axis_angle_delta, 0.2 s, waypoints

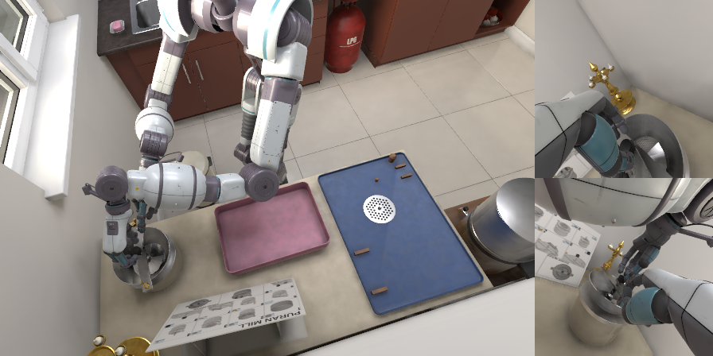R 675 11 160, 40 13 -91, 87 26 42, 0, tips 45 96 117, 40 136 149, 8 50 80. L 803 81 211, 1 1 -100, -86 -52 -1, 34, tips 21 -30 153, 30 -85 155, 6 -85 154. Base. Camera 752 675 1113, -37 -35 -86, -56 83 -9

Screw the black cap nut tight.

right position: 0.0 0.0 0.0; thumb: 0.0 0.0 0.0; index: 0.1 0.0 0.0; middle: 0.0 0.0 0.0
left rotation: 0.84 0.42 -0.33 0.3; gripper: 3.0; thumb: 0.0 -0.3 0.0; index: 0.0 0.4 0.0; middle: 0.0 0.3 0.0
base: 0.0 0.0 0.0
